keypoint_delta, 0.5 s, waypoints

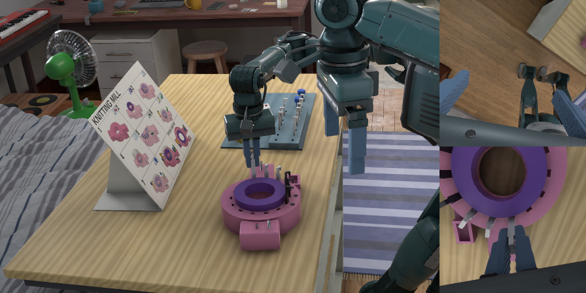R 10 692 1245, 0 100 1, -99 0 -14, 8. L 138 413 766, 0 100 0, -11 0 99, 110. Base. Camera 800, -5 46 89, 100 10 0

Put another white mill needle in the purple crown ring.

R500507501496500499505500500 L500500500 B500500500
